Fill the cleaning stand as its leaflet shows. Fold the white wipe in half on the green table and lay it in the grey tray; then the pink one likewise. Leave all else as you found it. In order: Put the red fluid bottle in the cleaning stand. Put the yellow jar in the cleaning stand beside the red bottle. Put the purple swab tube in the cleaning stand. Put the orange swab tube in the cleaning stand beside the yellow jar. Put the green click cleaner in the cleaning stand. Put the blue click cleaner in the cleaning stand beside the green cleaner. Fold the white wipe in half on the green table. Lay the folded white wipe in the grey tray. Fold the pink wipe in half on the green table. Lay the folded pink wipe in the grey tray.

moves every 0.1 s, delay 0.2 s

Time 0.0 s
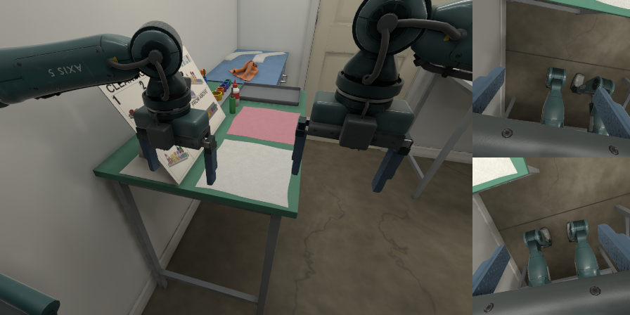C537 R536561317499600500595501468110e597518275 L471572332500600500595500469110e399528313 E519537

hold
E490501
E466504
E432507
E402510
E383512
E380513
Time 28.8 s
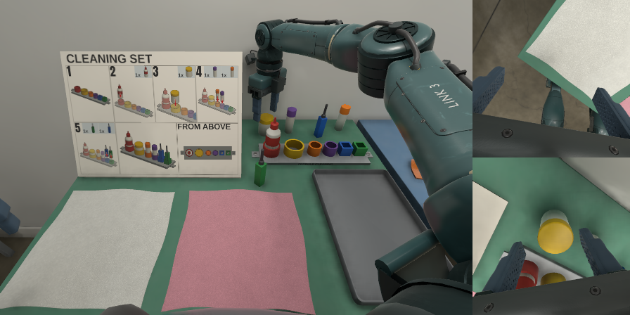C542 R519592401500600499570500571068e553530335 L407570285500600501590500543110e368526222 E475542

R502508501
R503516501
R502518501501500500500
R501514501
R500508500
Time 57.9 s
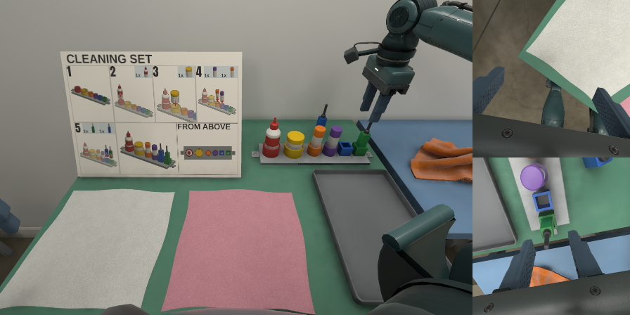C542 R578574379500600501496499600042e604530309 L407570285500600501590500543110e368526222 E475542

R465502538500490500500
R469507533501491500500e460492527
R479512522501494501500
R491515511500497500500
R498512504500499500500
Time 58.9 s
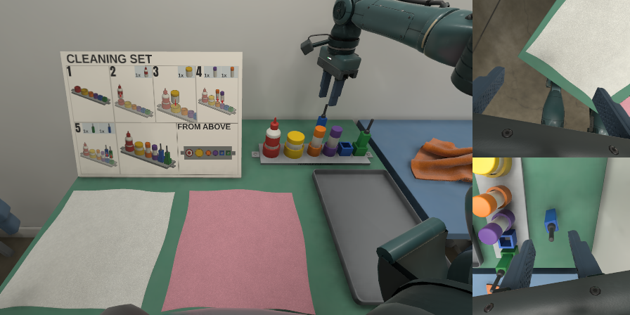C542 R561578397500600500479500598042e583525326 L407570285500600501590500543110e368526222 E475542

R501526499
R500529500
R500531500
R500530500
R500524500
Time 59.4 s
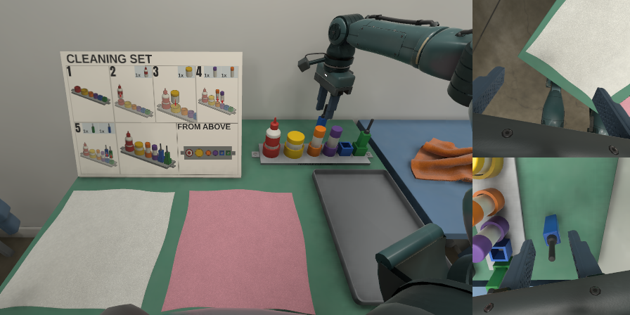C542 R561592397500600500479500598042e584531326 L407570285500600501590500543110e368526222 E475542

R500517500
R500508500
hold
hold
R500500500500500500471
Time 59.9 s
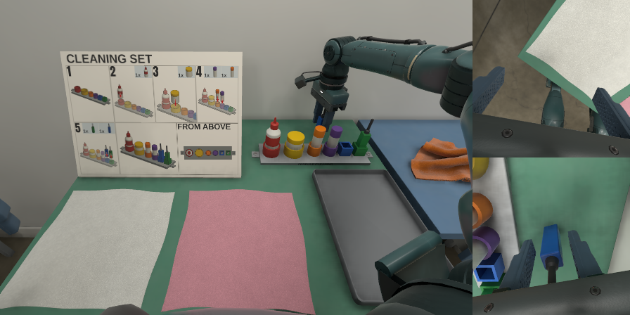C542 R561599397500600500480500598042e584534327 L407570285500600501590500543110e368526222 E475542

hold
hold
hold
hold
hold
R500494500e500495499
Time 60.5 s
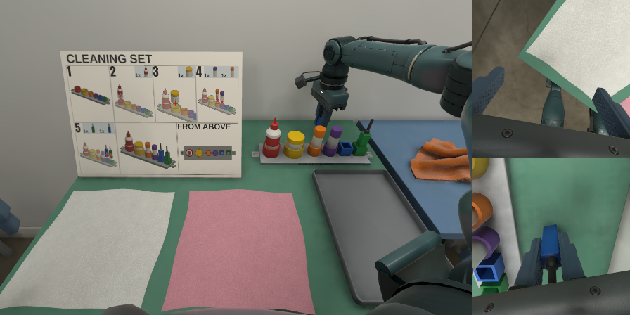C542 R561599397500600500480500598019e584534327 L407570285500600501590500543110e368526222 E475542

R500485500e500491499
R500473500500501500490e501488497
R500462500
R502457496501501500500
R505458489502502499500
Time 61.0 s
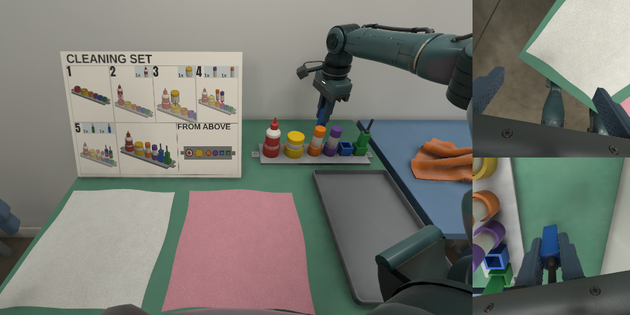C542 R561588397500600500480500598019e584529326 L407570285500600500590500543110e368526222 E475542

R510468478503506497500
R515484466505509495500
R517498460506510494500
R517506461506510495500
R514514469505508496500
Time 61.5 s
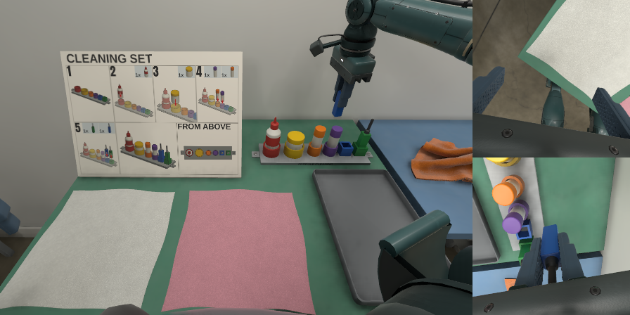C542 R567575383507599508492492599019e599528314 L407570285500600501590500543110e368526222 E475542

R509522480503505498500
R504524490501502499500
R501521496
R500514498
R500506500
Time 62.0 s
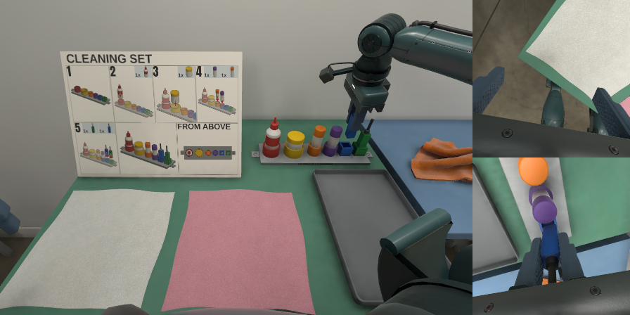C542 R571586373512598513500487599019e608534306 L407570285500600501590500543110e368526222 E475542

hold
hold
R500500500
R501502501500500499500e499495500
R501506502500500498500e498495502
R500507502
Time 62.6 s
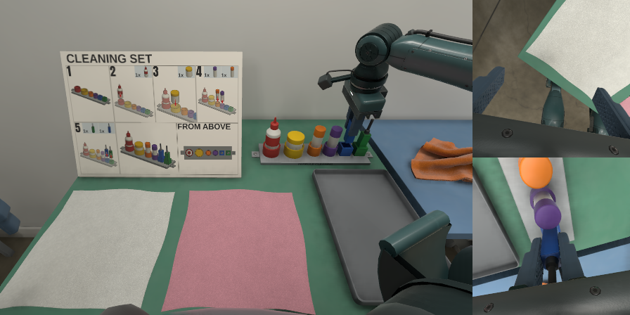C542 R571587373513598513500487599019e608534306 L407570285500600501590500543110e368526222 E475542

R500507501
R499504499
R497502497
R497503497
R499505498
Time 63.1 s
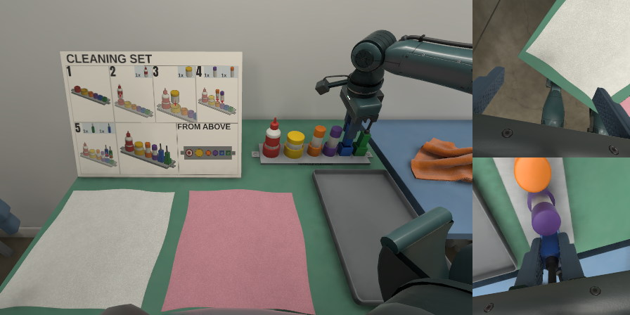C542 R571590373514598513500487599019e608534306 L407570285500600501590500543110e368526222 E475542

R500506499
hold
hold
hold
R500503501496500504500
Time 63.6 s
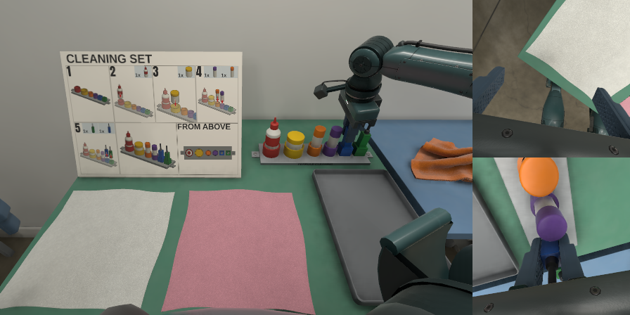C542 R571592373514598513500487599019e608534306 L407570285500600501590500543110e368526222 E475542

R502507503493500507500
R502509503492500508500
R502508502494500506500
R501507501496500504500
R501508501498500502500
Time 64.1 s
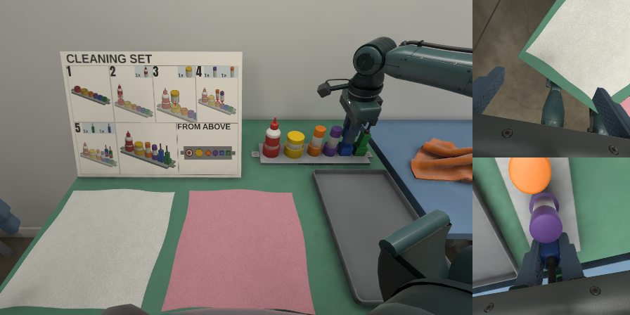C542 R572595374505600504501496600019e606534308 L407570285500600501590500543110e368526222 E475542

R501505501499500501500
hold
hold
R500501500500500500517 L499502500500496500460
L498504499500491500460
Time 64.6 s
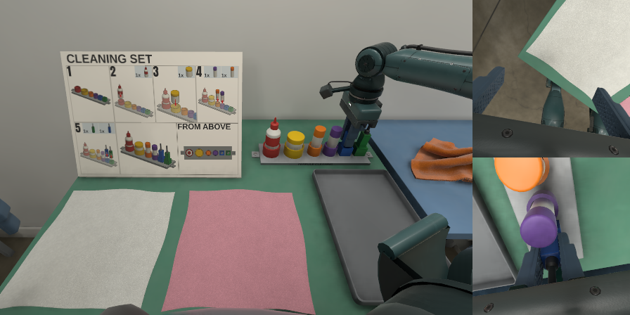C542 R572597374502600501501499600019e606534308 L407570285500600501590500543110e368526222 E475542

L496507499500487500460
L495508499500484500460
L495509498500483500460
R500498500 L495509498500482500460
R500487500 L495509499500482500460
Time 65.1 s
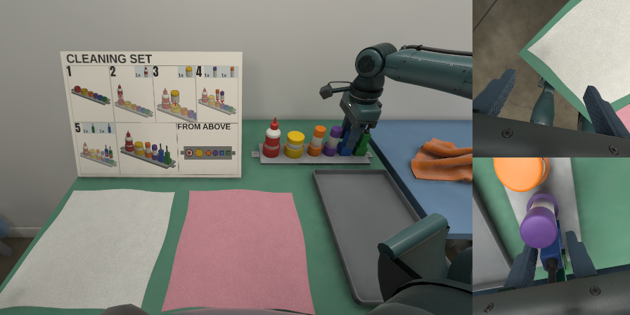C542 R572597374502600501501499600036e606534308 L405573285500600500578500562076e367528220 E475542

R500475500 L495509499500482500467
R500462500 L495509498500482500500
R498454498 L495509498500482500500
R488459491 L495509498500482500500
R477472483 L495509498500482500500e500500496
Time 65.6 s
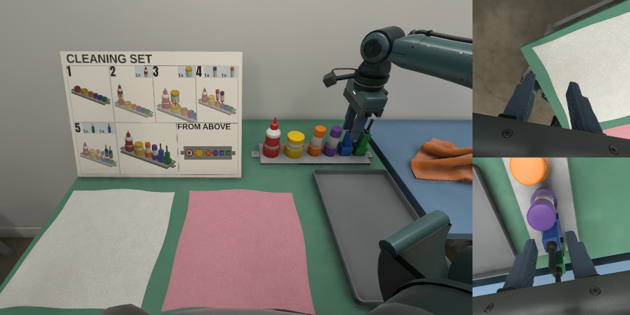C542 R572582374501600501500499600036e606532308 L402579284500600500550500587029e367530218 E475542

R467487474e500495499 L495509499500482500500
R461498469e500495499 L495509499500482500500
R458503467500501500500e498497502 L495511498500483500500
R457504466e496495504 L495511498500484500500
R458504466 L497510499500488500500
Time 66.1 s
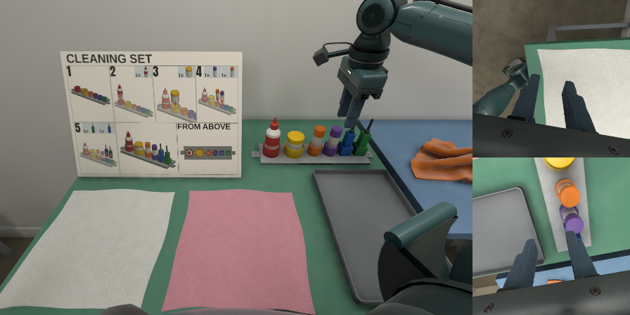C542 R556574362502600501500499600036e606529308 L400584283500600500520500598029e366531216 E475542

R458504467500500501500 L498508499500492500500
R457504467 L499505500500496500500
R457504467
R458504466e478484516
R458504466e474482517
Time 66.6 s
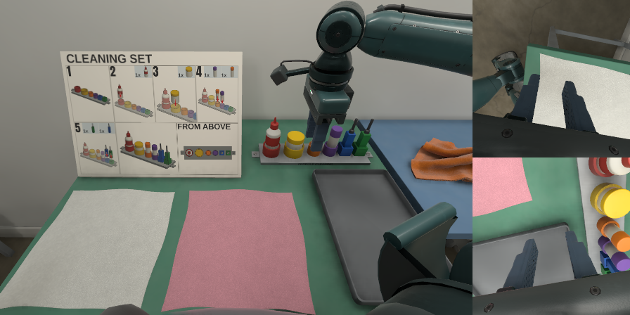C542 R533576343502600501501499600036e599525314 L398588283500600500504500600029e366533215 E475542

R457503467499501501500e470482518
R457504467e465484519
R457504467500500501500e461484518
R457503467e456483516
R457503467e452484514
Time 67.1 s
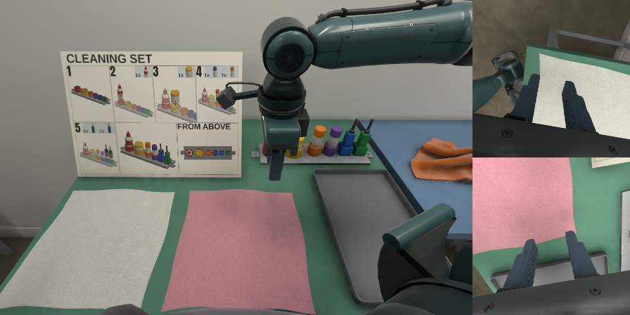C542 R510578324502600500502500600036e580515324 L398588283500600500504500600029e366533215 E475542

R457503467e450487512
R457504467499501502500e446489507
R456503467
R457503467
R457503467500500501500
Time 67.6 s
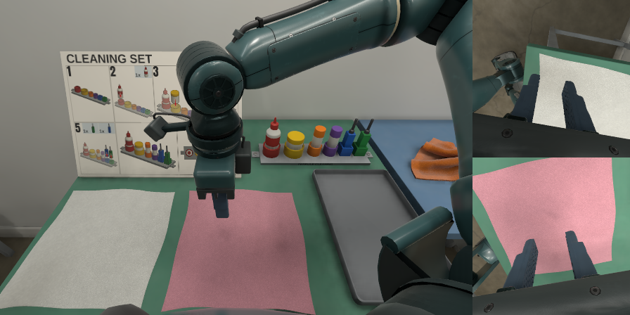C542 R486580306501600500503500600036e551508329 L398588283500600500504500600029e366533215 E475542

R457503467e444494490
R458504467e446495486
R460507469e450500485
R465511473500501501500
R477515482
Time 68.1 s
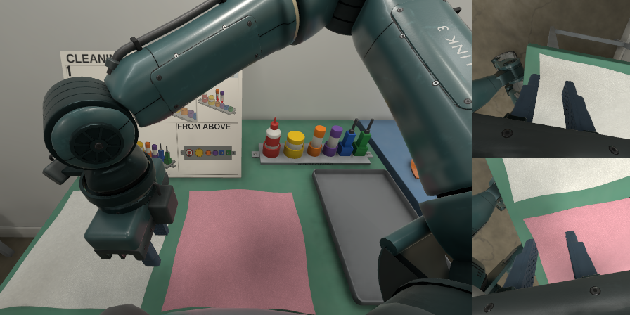C542 R461582286501600500503500600036e521506323 L398588283500600500504500600029e366533215 E475542

R489516491
R497511498
R499504500
hold
hold
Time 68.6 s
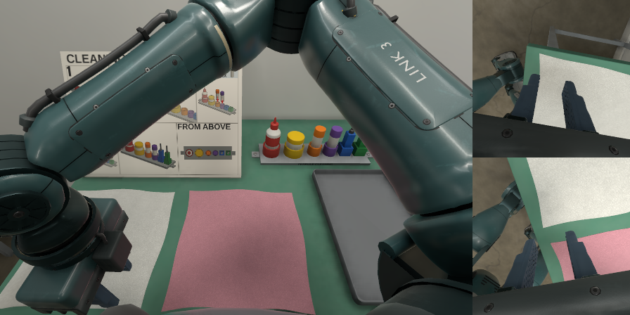C542 R454588280500600500504500600036e512509320 L398588283500600500504500600029e366533215 E475542

R500509499500499500493 L500509498
R500519497 L500520496
R499528496 L499530494500499500500
R499533495500499501500e488514499 L499534493
R499532496e489514499 L500532495
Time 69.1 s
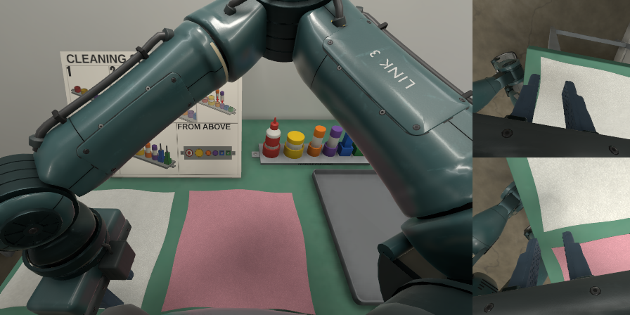C542 R454596279500600500503500600029e509513321 L398596281500600500503500600029e366535214 E475542

R500527498e491513499 L500527497
R500521500e493510499 L500522499
R500516500 L500516500
R500509500 L500509500
hold
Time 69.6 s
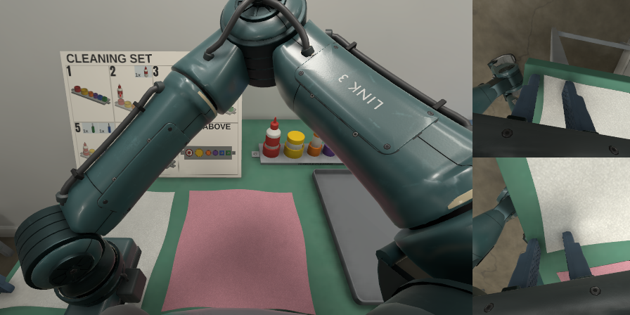C542 R453608279499600501503499600029e504518320 L397609280499600501503499600029e365540214 E475542

hold
R500506500498500499471 L500506499498500500471
R500503500 L500503499
R500502500 L500502498
hold
hold
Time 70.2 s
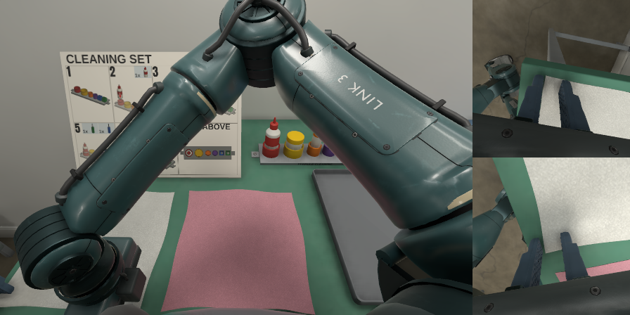C542 R453608279500600501503499600015e505518320 L398608280499600502503499600012e365539213 E475542

hold
hold
hold
R501500498 L500500498
R501498498 L500498498
